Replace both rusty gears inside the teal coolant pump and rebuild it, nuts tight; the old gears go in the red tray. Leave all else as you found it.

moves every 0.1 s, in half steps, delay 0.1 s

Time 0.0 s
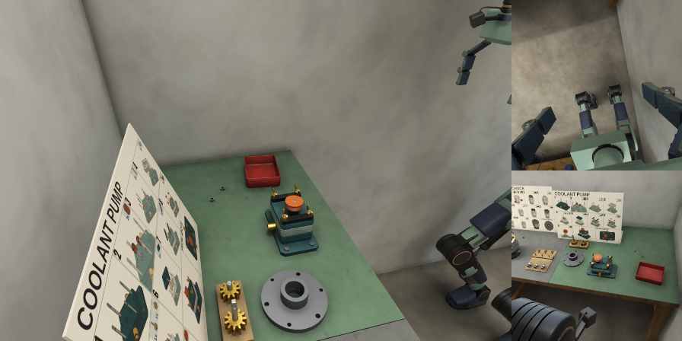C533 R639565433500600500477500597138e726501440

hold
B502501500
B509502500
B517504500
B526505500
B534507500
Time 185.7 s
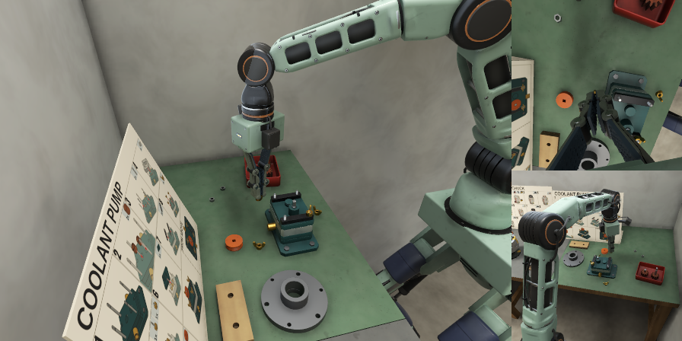C533 R500602391499600500578501562002e586514382

R535510508
R511504504501498498500
hold
hold
R498504499500496500500
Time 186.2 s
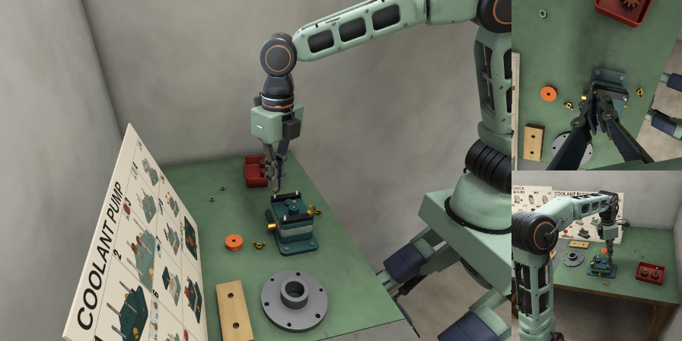C533 R508602393500600500576500565002e593510383

R498508499500488500500
R498510499500474500500
R500508500500464500500
R500506500500462500500
R500504500500466500500
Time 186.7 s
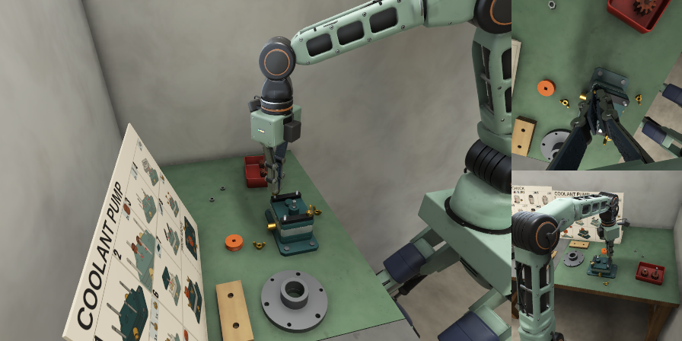C533 R508603393500600500563500577002e592510384

R500508500500478500500
R500510500
R501508498
hold
hold
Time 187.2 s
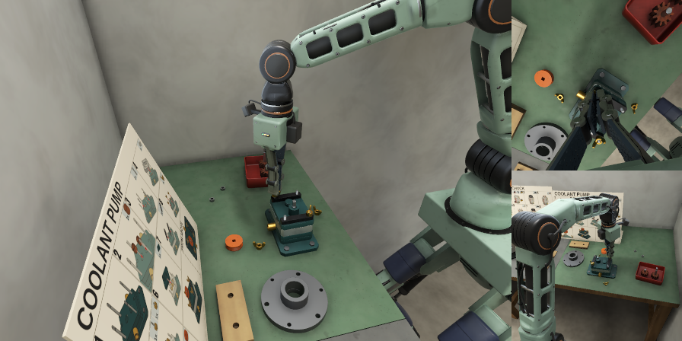C533 R508605393500600500550500587002e592510385

R500506500500550500500
R500506500500600500500
R500506500500618500500
R500504500500620500500
R500500500500620500500
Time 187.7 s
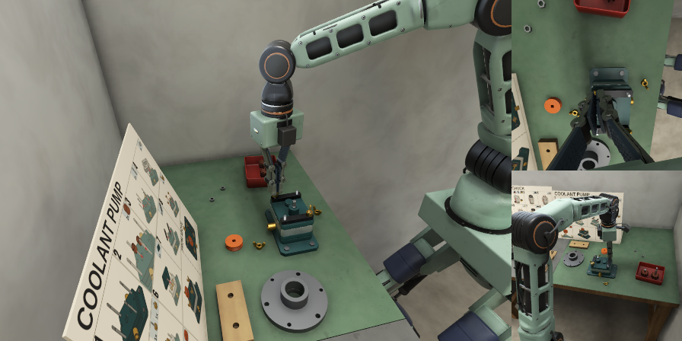C533 R508605393500600500589500545002e592510382

R500496500500612500500
R500494500500570500500
R500494500500524500500
hold
hold
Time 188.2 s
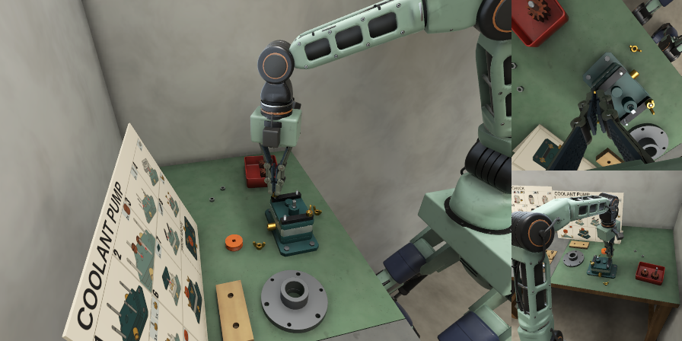C533 R508605393500600500596500471003e591511379

R500494500500500500510
R500494500500500500506
hold
hold
R500500500
R500492500
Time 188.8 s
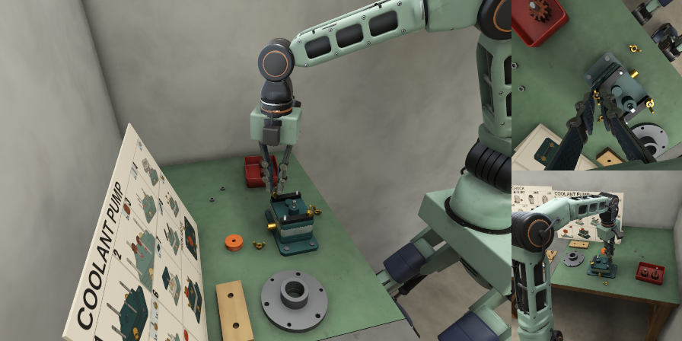C533 R508604393500600500596500471012e591511379

R499486497
R488486492
R477490487500500500488
R472498484
R474502489500496500500
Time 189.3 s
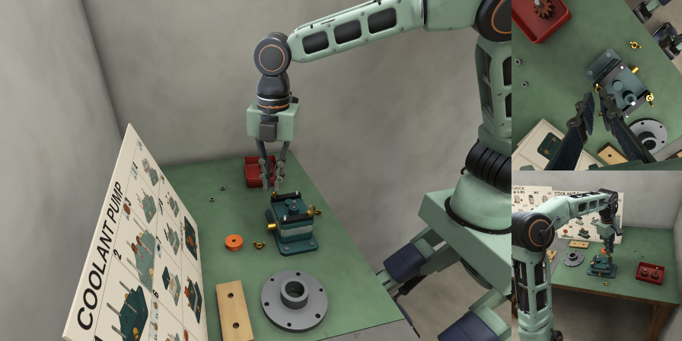C533 R505601392500600500596500471012e590512378

R486516522499476502500
R505526557499456502500
R536520553500446500500
R560506522500444500500
R562498480500442500500
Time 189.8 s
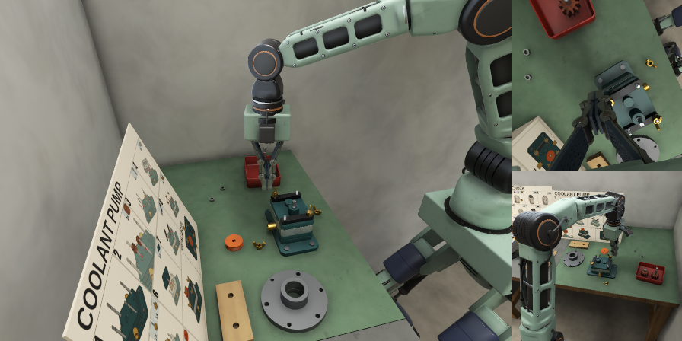C533 R505605399500600500600500498000e588512382

R544498450500442500500
R502500435501444498500
R465500443501444498500
R438502478500444500500
R435502515500444500500
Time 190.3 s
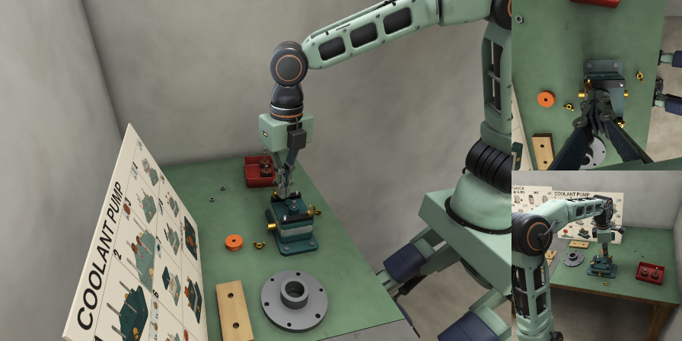C533 R511605388500600500587500550000e594509382

R460502552500444500500
R493502568500444500500
R536500553500444500500
R562498529500444500500
R560498481500444500500
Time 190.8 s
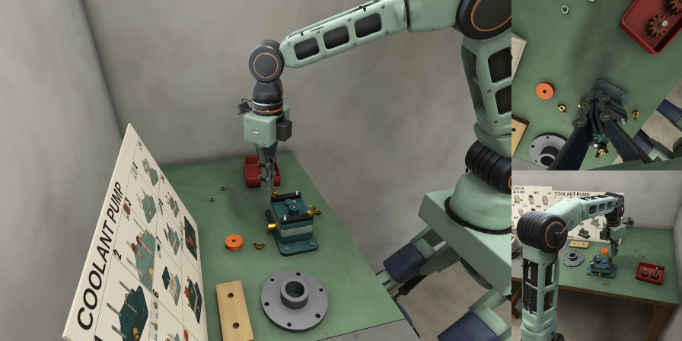C533 R505605399500600500549500587000e589511387

R542500449500444500500
R502500435501444498500
R466500441501444498500
R440502478500444500500
R434502517500444500500
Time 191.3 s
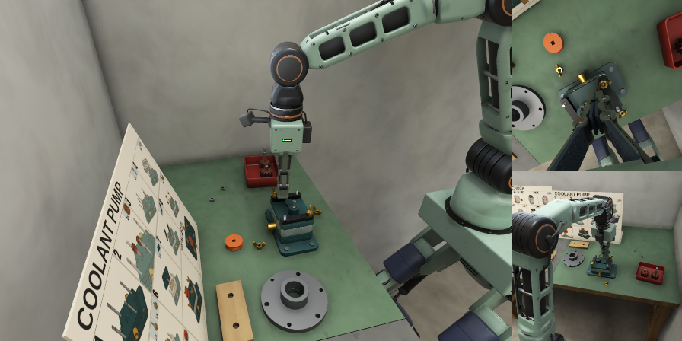C533 R511605388500600501498499600000e594509386

R463502550500444500500
R495502566499444502500
R535500555499444502500
R561498526500444500500
R562498482500444500500
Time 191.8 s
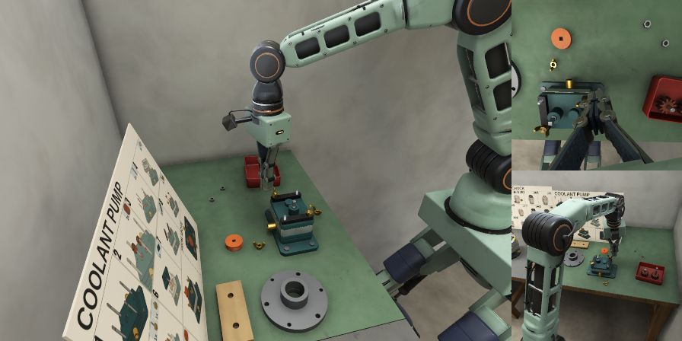C533 R505605399500600500447500585000e589511391

R542500447500444500500
R505502434501444498500
R463500442501444498500
R439502476500444500500
R436502518500444500500
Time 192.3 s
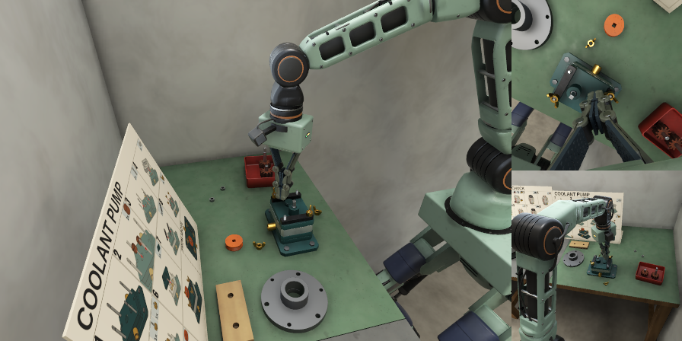C533 R510605388500600500411500546000e594509390

R460500552499444502500
R495502566499444502500
R535498557499444502500
R561498526500444500500
R564498482502444501500
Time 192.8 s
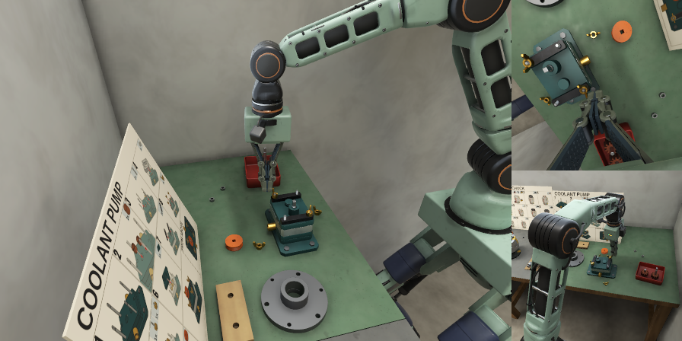C533 R505605398500600499400500494000e589511396

R542496449502444501500
R503486439501444498500
R469476451501448498522
R464486493500468500500
R478498531500488500500
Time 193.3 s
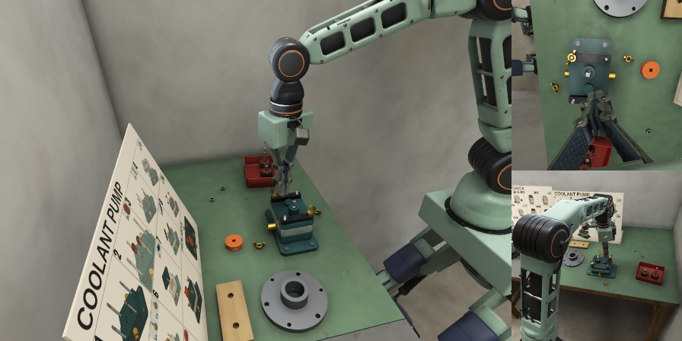C533 R511602389500600500416500446000e595508395

R493502531
hold
hold
hold
hold
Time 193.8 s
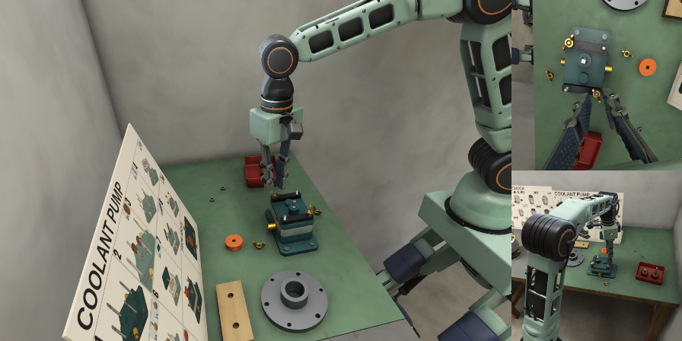C533 R508602393500600500419500441022e593510396

hold
R500512500500474500500
R500522500500454500478e496504501
R500518500500466500500
hold
R500500500500498500500
